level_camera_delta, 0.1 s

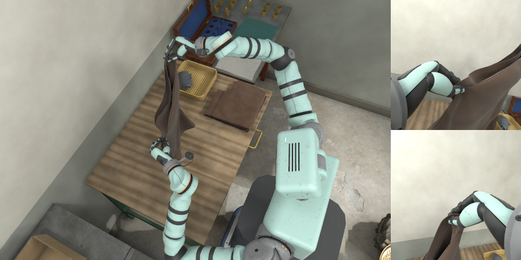R -133 700 697, -76 59 -27, -51 -30 80, 0, tips 10 30 105, 18 39 105, 3 42 107. L -168 895 481, 2 38 93, 97 24 -12, 0, tips 14 -30 105, 18 -42 105, 4 -40 106. Base. Camera 2148, -4 86 50, 100 5 0

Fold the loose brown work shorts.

R497493494500508500500t508535481i497479488m502485492 L515516510510494497500t504464480i496523486m501512493
